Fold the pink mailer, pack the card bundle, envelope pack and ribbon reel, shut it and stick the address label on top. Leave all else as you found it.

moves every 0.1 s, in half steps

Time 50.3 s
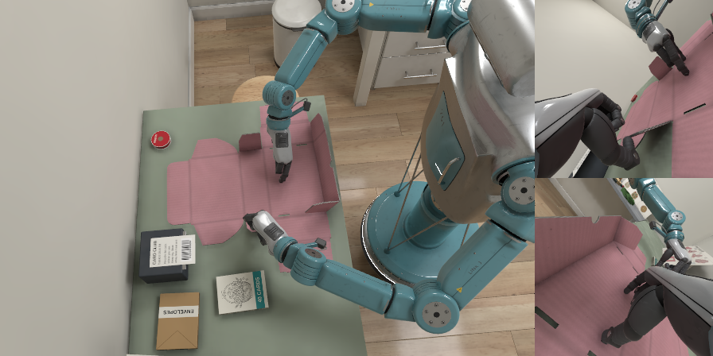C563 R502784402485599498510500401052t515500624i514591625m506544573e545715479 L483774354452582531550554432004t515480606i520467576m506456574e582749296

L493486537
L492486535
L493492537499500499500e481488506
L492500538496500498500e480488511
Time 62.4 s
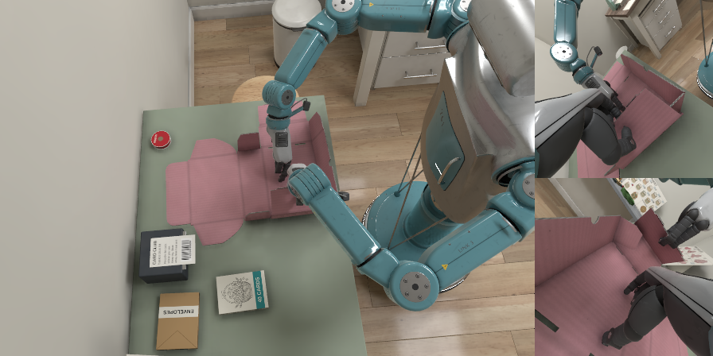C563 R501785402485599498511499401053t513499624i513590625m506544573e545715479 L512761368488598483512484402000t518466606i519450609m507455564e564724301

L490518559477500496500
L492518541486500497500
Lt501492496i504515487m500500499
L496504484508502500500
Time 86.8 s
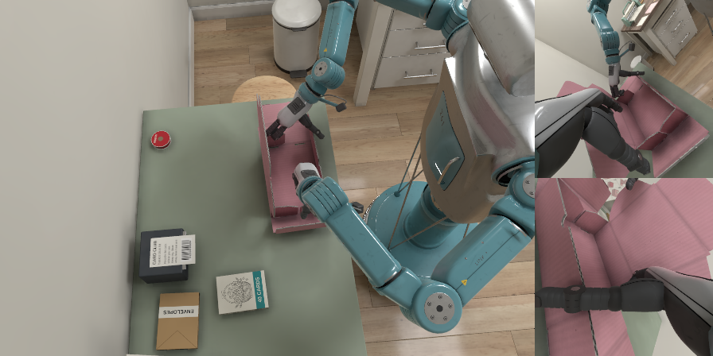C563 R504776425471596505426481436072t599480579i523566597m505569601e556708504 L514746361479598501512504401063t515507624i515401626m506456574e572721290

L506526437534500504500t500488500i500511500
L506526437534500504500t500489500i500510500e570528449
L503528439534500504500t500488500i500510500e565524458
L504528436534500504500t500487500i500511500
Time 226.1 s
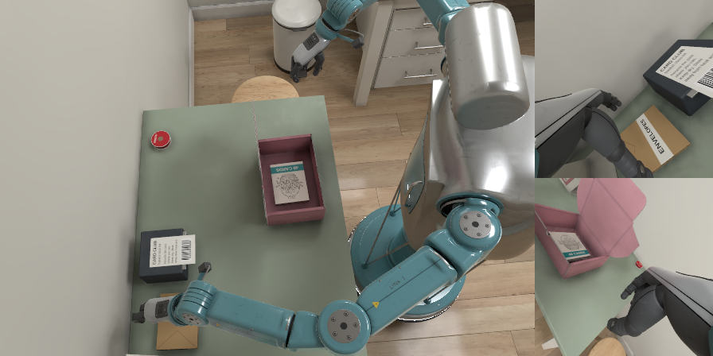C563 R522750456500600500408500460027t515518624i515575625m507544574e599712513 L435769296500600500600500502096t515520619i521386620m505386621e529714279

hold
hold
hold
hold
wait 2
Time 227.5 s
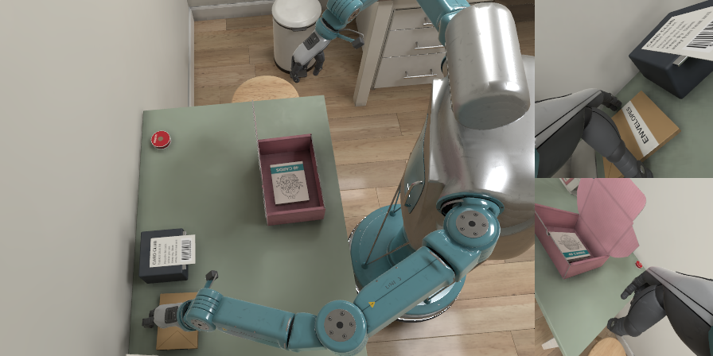C563 R522750456500600500408500460027t515518624i515575625m507544574e599712513 L436785296500600500600500502096t515520619i521386620m505386621e529720280

L500504500
hold
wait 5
Lt500495503i500506503m500505503
hold
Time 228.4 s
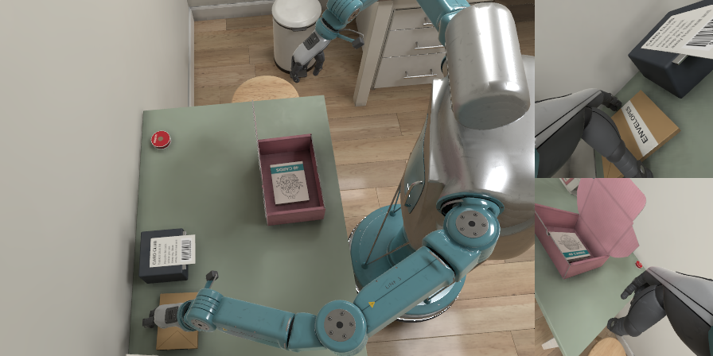C563 R522750456500600500408500460027t515518624i515575625m507544574e599712513 L436785296500600500600500502096t515520619i521387620m505386621e529721280

Lt500495503i500506503m500505503
Lt500495502i500504502m500505502
Lt500495502i500504502m500505502
Lt500495502m500505501
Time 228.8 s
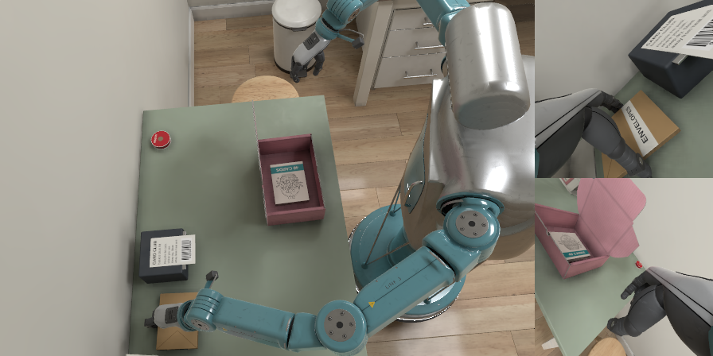C563 R522750456500600500408500460027t515518624i515575625m507544574e599712513 L436785296500600500600500502096t515513622i521394624m505393625e530721280

Li500503501m500504500
Lt500497501i500498499m500505500
Lt500501499m500506500
Lt501500500i500498499m500501500
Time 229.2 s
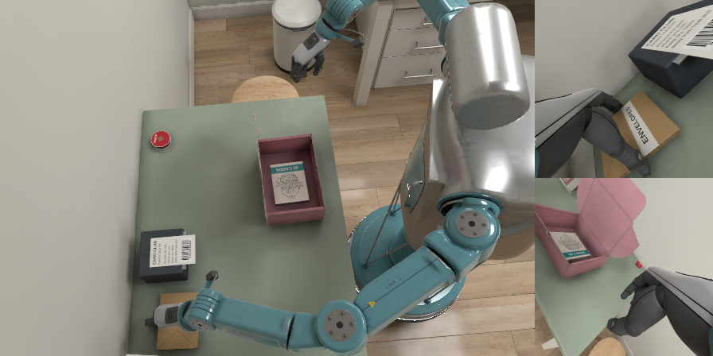C563 R522750456500600500408500460027t515518624i515575625m507544574e599712513 L436785296500600500600500502096t515511623i521394624m505397625e530721280

Lt500495502i500502501m500502501
Lt500489503i500506502m500502501
Lt500487503i500507502m500504500
Lt500489503
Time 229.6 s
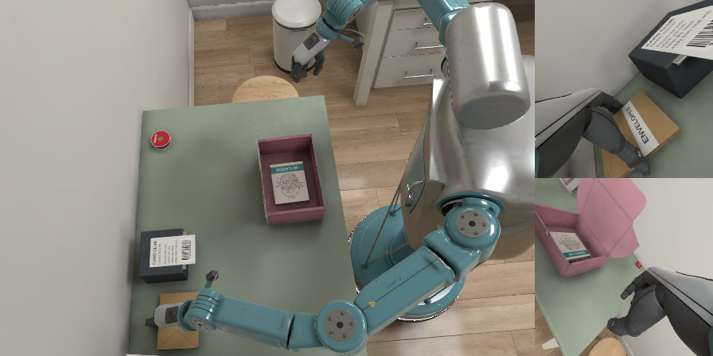C563 R522750456500600500408500460027t515518624i515575625m507544574e599712513 L436785296500600500600500502096t515510624i521396625m505397625e530721280

Lt500486503i500508502m500509500
hold
hold
L500490500i500506502
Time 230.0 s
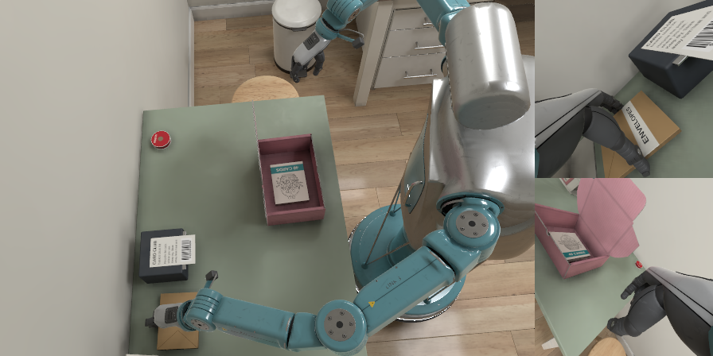C563 R522750456500600500408500460027t515518624i515575625m507544574e599712513 L436785296500600500600500502096t515510623i521398625m505398625e529721281

L500472500
L500440500e503468486
L500418500t500491502i500505501m500505500e503458486
L500402500t500495501i500504501m500503500
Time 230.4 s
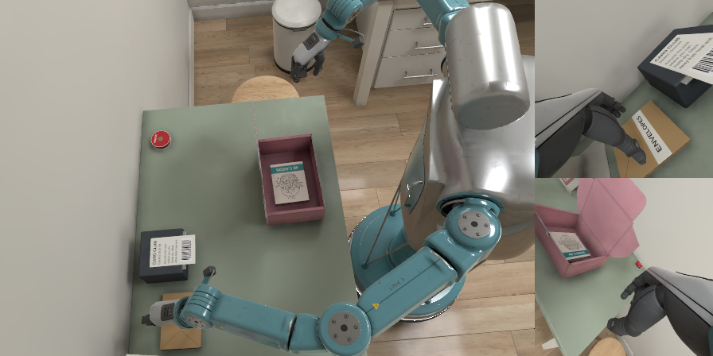C563 R522750456500600500408500460027t515518624i515575625m507544574e599711513 L436776296500600500600500502078t515497626i521403627m505406625e530715278

L500406500t500511498i500497499
L500440500t500509497i500499498m500505500
Lm499505500
Li500501499m499505500
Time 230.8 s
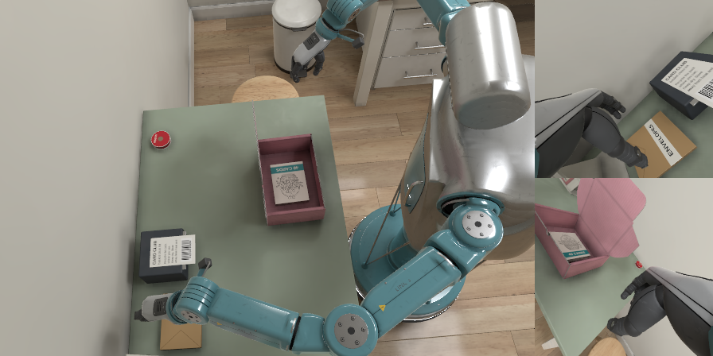C563 R522750456500600500408500460027t515518624i515575625m507544574e599711513 L436760296500600500600500502080t515502625i521404626m504410625e531710277

L500500500t500498499i500504500m500505500
Lt500495500i500506500m500505500
L500504500t500499500i500499500m500491500
L499528499t500507500i500491500m500484500
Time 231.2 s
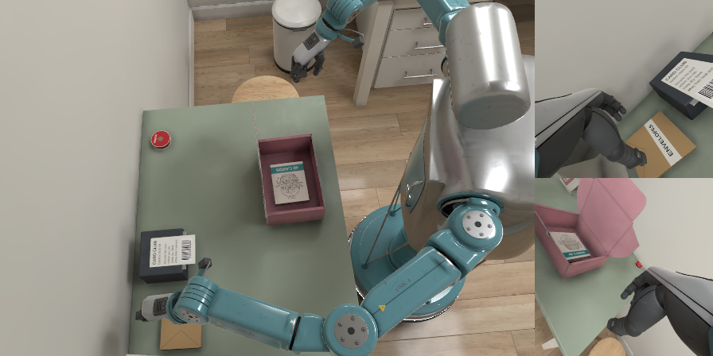C563 R522750456500600500408500460027t515518624i515575625m507544574e599711513 L436760296500600500600500502073t515499624i521408625m504414625e531710277

L500552500t500514498i500485498m500479499
L500544500t500517495i500484495m500481496
Lt500515494i500488494m500485495
Lt500509496i500492496
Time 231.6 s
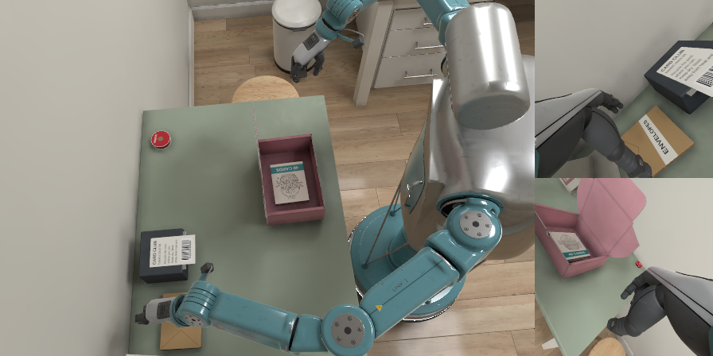C563 R522750456500600500408500460027t515518624i515575625m507544574e599711513 L436768295500600500600500502096t515514622i521392623m504392623e530713277

Lm500496498
hold
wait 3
L500498500
hold
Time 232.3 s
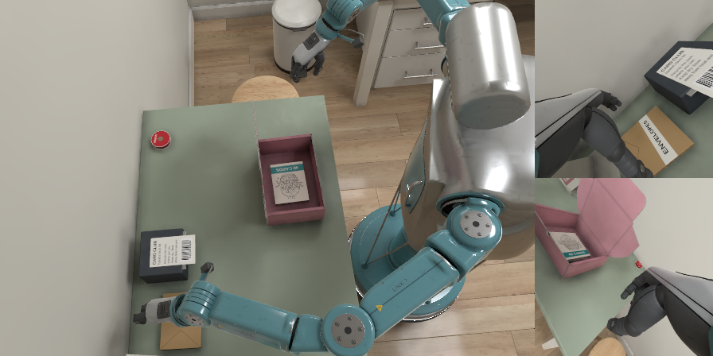C563 R522750456500600500408500460027t515518624i515575625m507544574e599711513 L436768296500600500600500502096t515521619i521386620m504386621e530713277

hold
hold
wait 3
L507528502500498500500
L513556502500496500500
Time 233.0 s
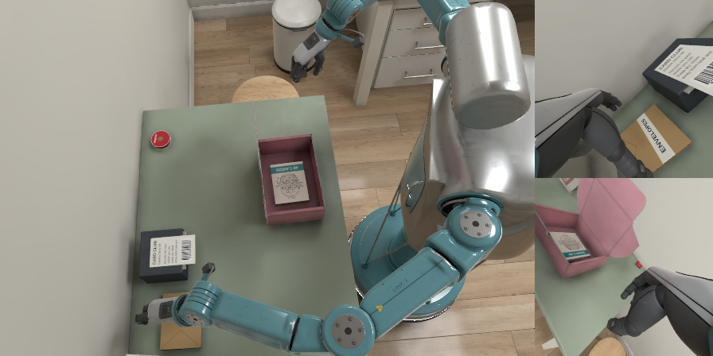C563 R522750456500600500408500460027t515518624i515575625m507544574e599711513 L437769296500600500600500503096t515521619i521386620m504386621e531714277

L510568502
L506564500
L503548500
L500530500
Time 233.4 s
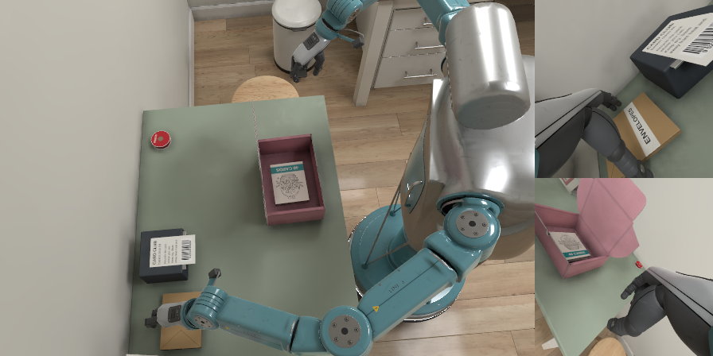C563 R522750456500600500408500460027t515518624i515575625m507544574e599711513 L438783296500600500600500504096t515521619i521386620m504386621e531719278

L499516501
L500508500
hold
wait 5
Lt500493504i500505503m500505503
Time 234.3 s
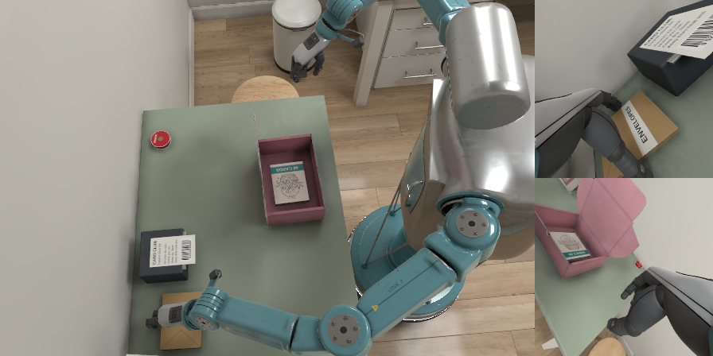C563 R522750456500600500408500460027t515518624i515575625m507544574e599711513 L438785296500600500600500504096t515521619i521386620m504386621e531720278

hold
Lt500493503i500506503
Lt500493503i500506503m500505503
Li500505502m500505502
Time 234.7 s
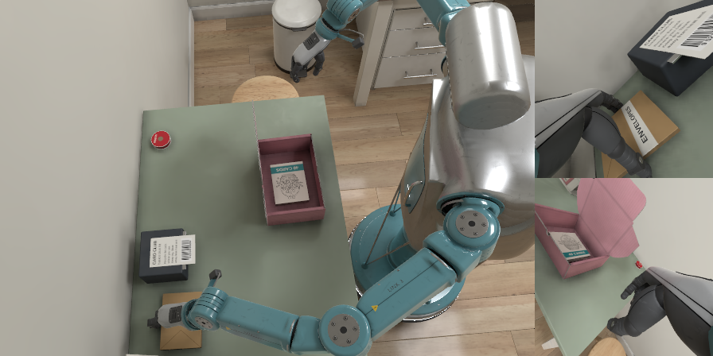C563 R522750456500600500408500460027t515518624i515575625m507544574e599711513 L438785296500600500600500504096t515513623i521392623m504391624e531720278

Li500504502m500505502
Lt500496501i500499500m500505500
L500502500t500502499m500505500
Lm500505500
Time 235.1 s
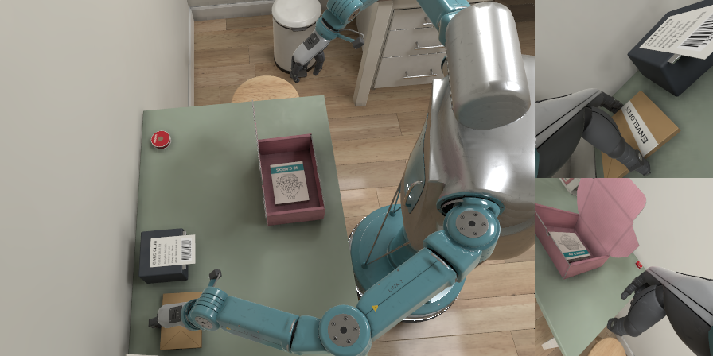C563 R522750456500600500408500460027t515518624i515575625m507544574e599711513 L438785296500600500600500504096t515510624i521394624m504396625e531720278

Lt500499500i500503501m500500501
Lt500493502i500506502m500502501
Lt500488503i500508502m500503501
L500502500i500506502
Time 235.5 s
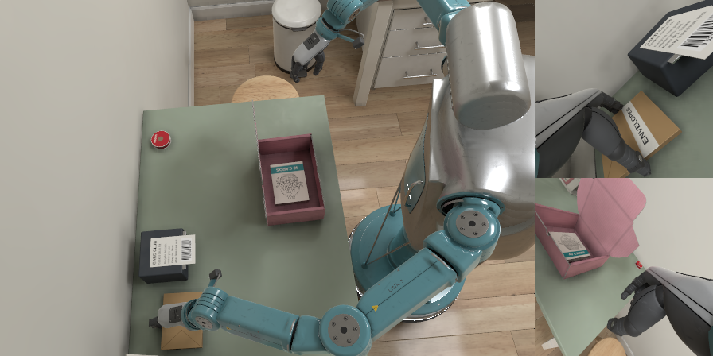C563 R522750456500600500408500460027t515518624i515575625m507544574e599711513 L438785296500600500600500504096t515510623i521397625m504398626e531720278

Lt500486503i500509502m500508500
Lm500507500
Lm500506500
hold
L500494500
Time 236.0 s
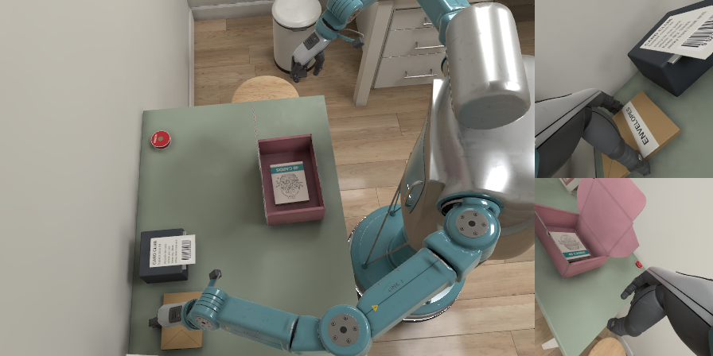C563 R522750456500600500408500460027t515518624i515575625m507544574e599711513 L438785296500600500600500504096t515510624i521398625m504399625e531720278

L500482500
L500456500e502474490
L500426500
L500406500
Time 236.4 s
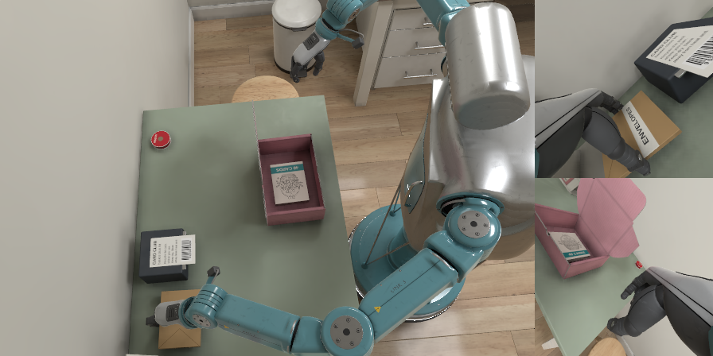C563 R522750456500600500408500460027t515518624i515575625m507544574e599711513 L438776296500600500600500504096t515510624i521398625m504399625e532716276

L500398500
L500418500
L500460500
L500492500
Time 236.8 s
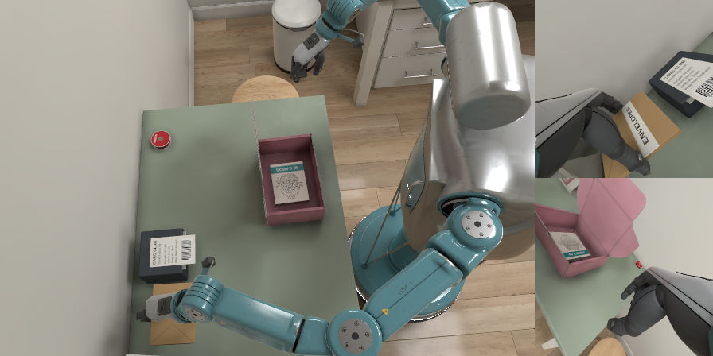C563 R522750456500600500408500460027t515518624i515575625m507544574e599711513 L438760296500600500600500504096t515510624i521398625m504399625e532710275

hold
hold
hold
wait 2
L539494521500498500500
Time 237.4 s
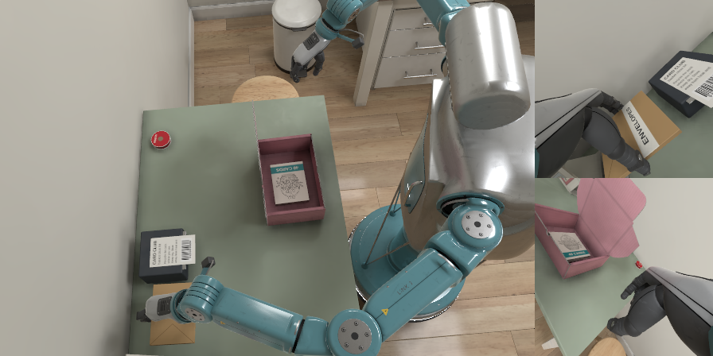C563 R522750456500600500408500460027t515518624i515575625m507544574e599711513 L439760296500600500600500504096t515510624i521398625m504399625e532710275

L578488545
L596482553500498500500
L597484554e541486459
L596486556501498499500
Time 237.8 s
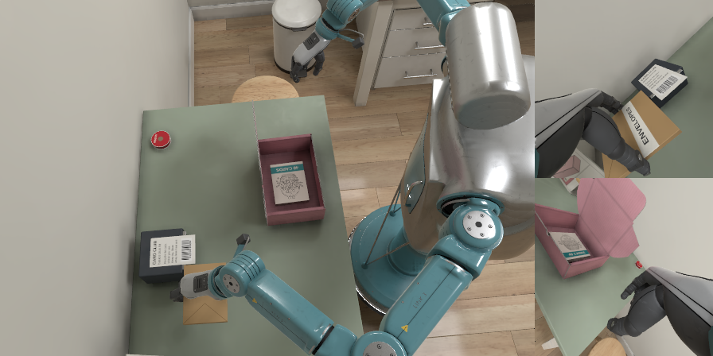C563 R522750456500600500408500460027t515518624i515575625m507544574e599711513 L459757308499600500600501506096t515510624i521398625m504399625e541708265

L594484554
L594484554
L594484554500498500500
L596484556
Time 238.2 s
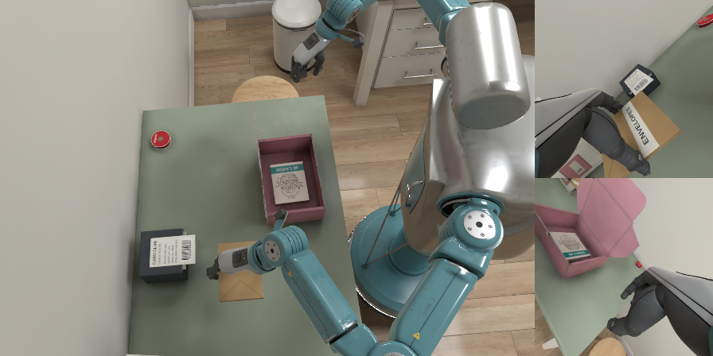C563 R522750456500600500408500460027t515518624i515575625m507544574e599711513 L479753320499600500600501507096t515510624i521398625m504399625e546707261

L594484554500498497500
L594484554
L594482554e482486516
L593476555501498499500e474478525
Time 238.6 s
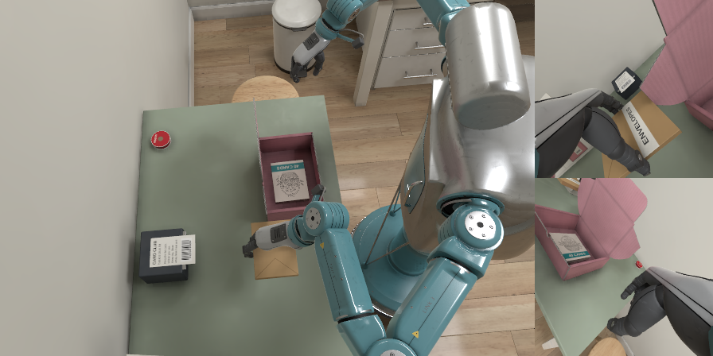C563 R522750456500600500408500460027t515518624i515575625m507544574e599711513 L499750332499600500600501508096t515510624i521398625m504399625e545706262

L590472558e460480540
L573476572499498499500e437482562
L545486565e438486569
L517494536e468490539
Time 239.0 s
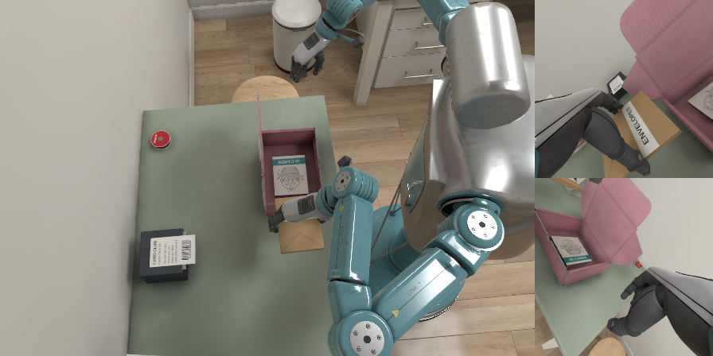C563 R522750456500600500408500460027t515518624i515575625m507544574e599711513 L512746345499600500600501510096t515510624i521398625m504399625e534702273

L504498507500500497500
Lt501487503i499507502
hold
hold
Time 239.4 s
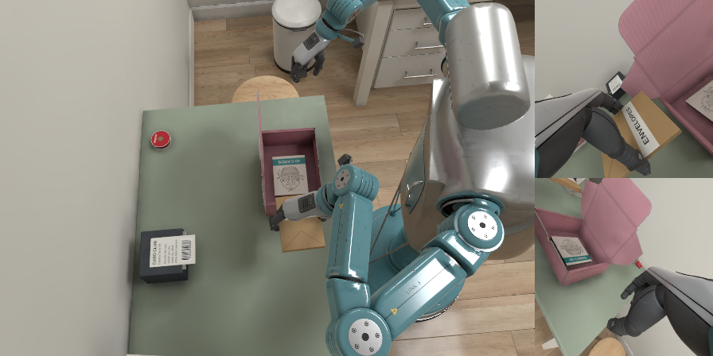C563 R522750456500600500408500460027t515518624i515575625m507544574e599711513 L512746345501600500600499510096t515510624i521398625m504399625e533702274

hold
L500500500
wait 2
L502530531500506500500
L504558565500510500500
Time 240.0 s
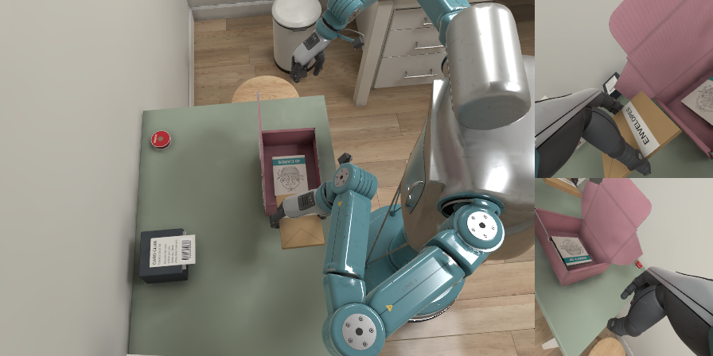C563 R522750456500600500408500460027t515518624i515575625m507544574e599711513 L512750349501600500600499507096t515510624i521398625m504399625e531703276

L500556588500508500500
L497536596501504501500
L497520602e457506609
L495512606e465482612
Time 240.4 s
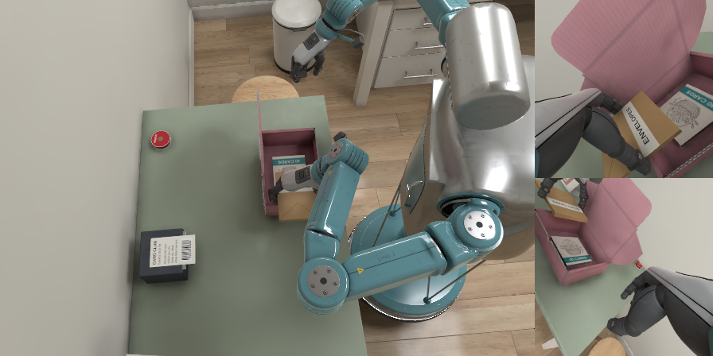C563 R522750456500600500408500460027t515518624i515575625m507544574e599711513 L511757370500600500600500504096t515510624i521398625m504399625e520708297

L492510606e476480612
L492512603t499487503i500507502e485496604
L494528590e494516590
L496552575e500532576
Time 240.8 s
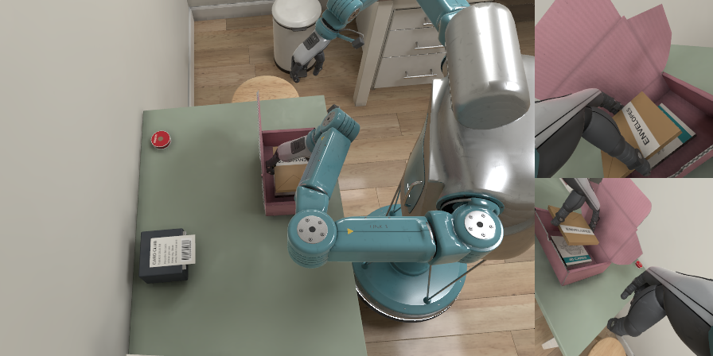C563 R522750456500600500408500460027t515518624i515575625m507544574e599711513 L510762391500600500600500505096t515510624i521398625m504399625e516707320

L499576545e503544544
L498590516e505552520
L500570500e504540504
L500540497
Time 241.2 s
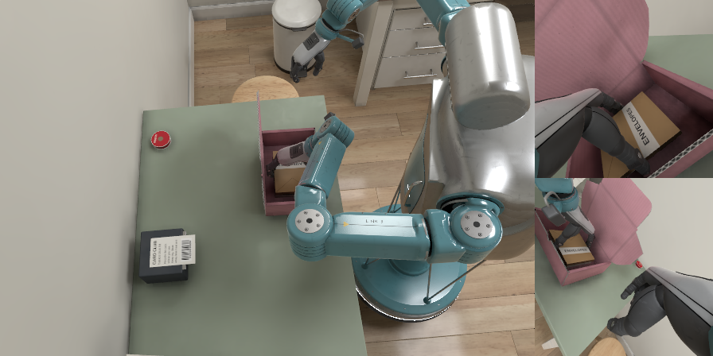C563 R522750456500600500408500460027t515518624i515575625m507544574e599711513 L509778395500600500600500504096t515510624i521398625m504399625e517716327

L500518497
L500510500
L500504500
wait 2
Lt500493502i500503501m500503500
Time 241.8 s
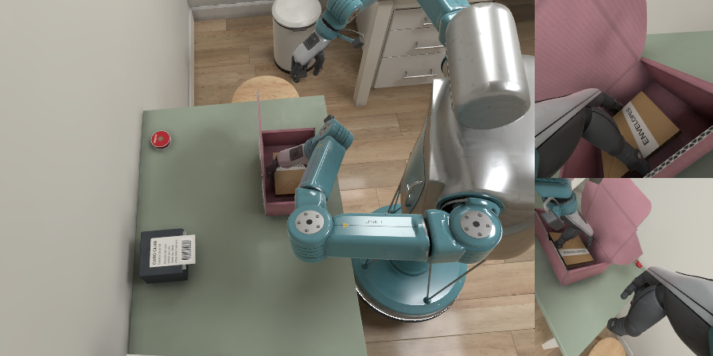C563 R522750456500600500408500460027t515518624i515575625m507544574e599711513 L509780395500600500600500504096t514511623i521397625m504399625e517717326

Lt499500500i500499500m500500501
Lt500501500m500499500
Lt500501500i500498500m500498500
Lt500501500i500498499m500498500
Lt500502499i500497499m500497500
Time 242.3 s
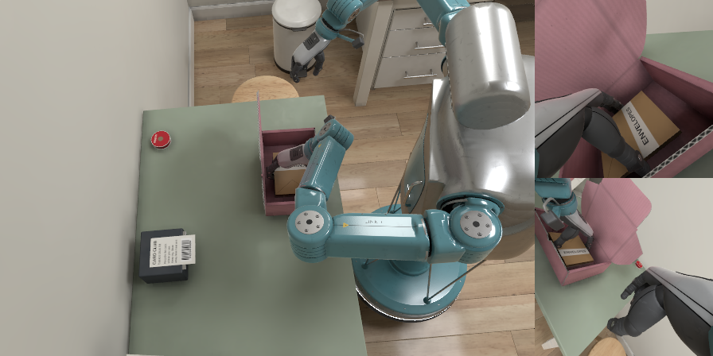C563 R522750456500600500408500460027t515518624i515575625m507544574e599711513 L509780395500600500600500504096t514513623i521396625m504397626e517718326

Lt500503499i500497499m500497500
Lt500502499m500497499
L500500500t501501500m500497499
Lt501499500
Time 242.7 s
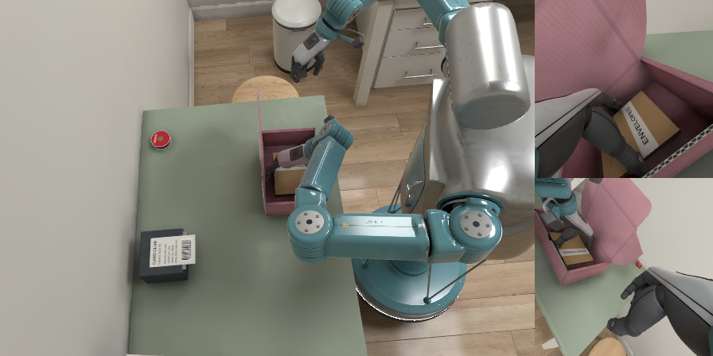C563 R522750456500600500408500460027t515518624i515575625m507544574e599711513 L509780395500600500600500504096t515515622i521394624m504393625e517718326

hold
hold
hold
L500456500
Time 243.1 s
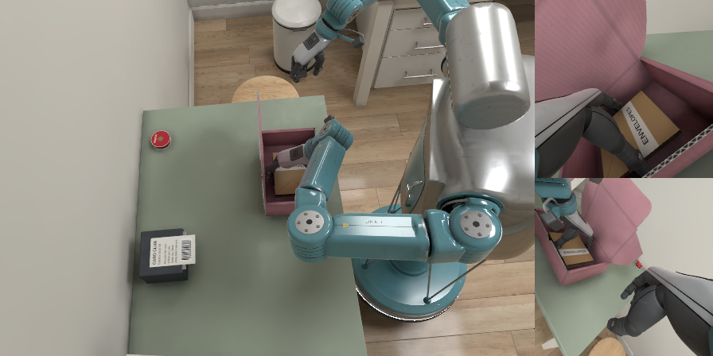C563 R522750456500600500408500460027t515518624i515575625m507544574e599711513 L509780395500600500600500504096t515514622i521394624m504392625e517718326

L500414497
L502400484i500498499e495440483
L505412468
L511444438
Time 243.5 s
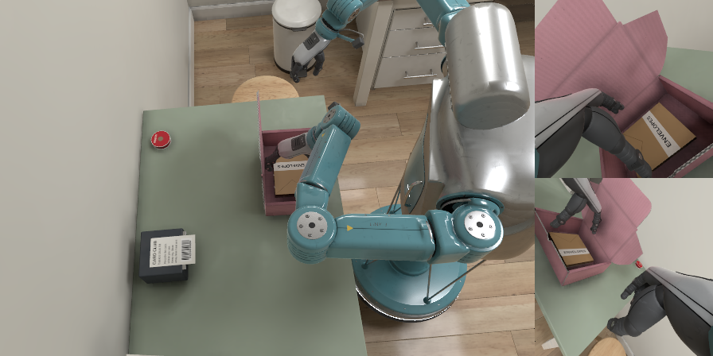C563 R522750456500600500408500460027t515518624i515575625m507544574e599712513 L510759390500600501600500504096t515514622i521396625m504392625e516707322

L514478410
L516496397
L516500403e519494409
L510502441
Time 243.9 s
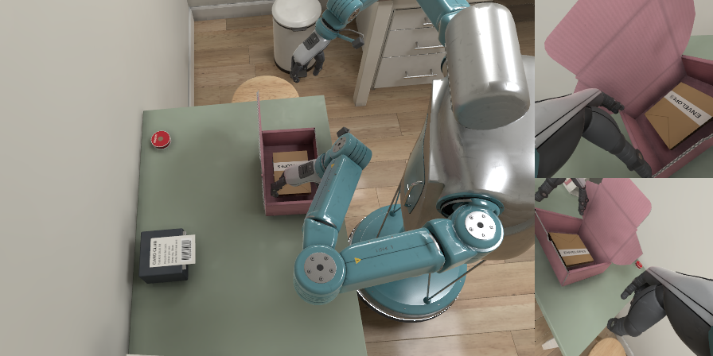C563 R522750456500600500408500460027t515518624i515575625m507544574e599712513 L514758370500600501600500504096t515514622i521396625m504392625e519705302

L503500480
hold
L499500501
hold
hold
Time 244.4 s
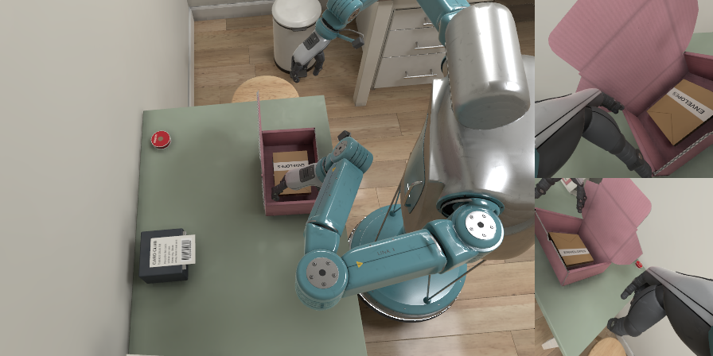C563 R522750456500600500408500460027t515518624i515575625m507544574e599711513 L514758369500600500600500504096t515514622i521396625m504392625e519705300

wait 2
Rt500499500i500503500m500500501
Rt500486501i500518499m499504513
Rt500467497i502533494m497527535
Rt500454487i505542488m497564539
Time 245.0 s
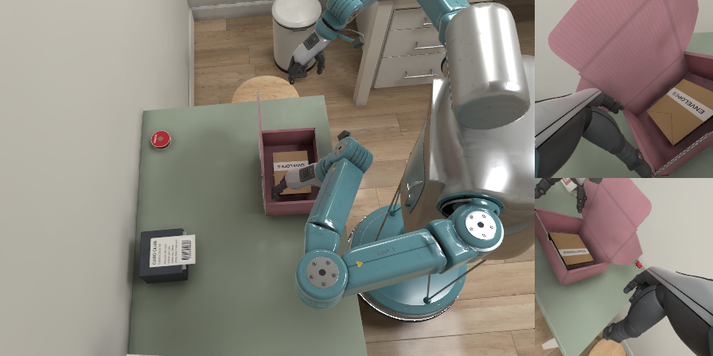C563 R522750456500600500408500460064t515497625i516598623m505555598e599711513 L514758369500600500600500504096t515514622i521396625m504392625e519705300

Rt500460482i505536484m499579521
Rt498476485m500559503
Rt500490491i502512491m501529493
Rt501496496i501505496m500512495
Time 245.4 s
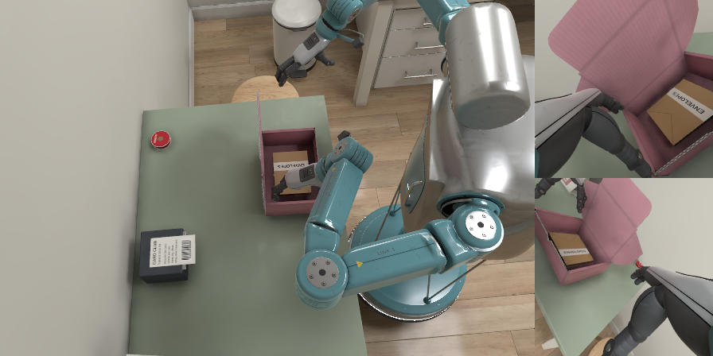C563 R522750456500600500408500460096t514465608i521628608m504625611e599711513 L514758369500600500600500504096t515514622i521396625m504392625e519705300

hold
R479502504501498501500t501505505i500495505m500496505
R439504511504494502500t500512509i500489510m500489510
R410508515504492502500t500512509i500489509m500488509
